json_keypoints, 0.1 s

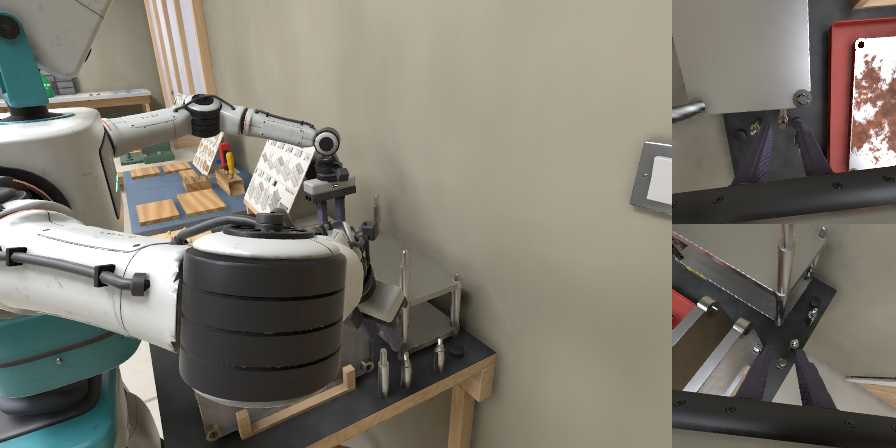R 502 -195 129, 44 22 -87, 44 -90 0, 36. L 603 216 135, 0 0 -100, -99 -10 0, 36. Base. Camera 192 -678 582, 39 84 -38, 89 -44 -5
{"right": {"points": [449.0, -221.2, 233.2, 489.7, -169.7, 128.9, 514.5, -219.7, 128.8]}, "left": {"points": [603.2, 216.5, 254.8, 575.3, 213.4, 134.8, 630.9, 219.0, 134.7]}, "base": [0.0, 0.0, 0.000]}

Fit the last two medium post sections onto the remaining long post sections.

{"right": {"points": [449.5, -221.8, 212.6, 490.3, -170.3, 108.4, 515.1, -220.3, 108.4]}, "left": {"points": [604.4, 216.2, 255.7, 577.2, 209.7, 135.7, 631.6, 222.3, 135.7]}, "base": [0.1, -0.1, -0.001]}
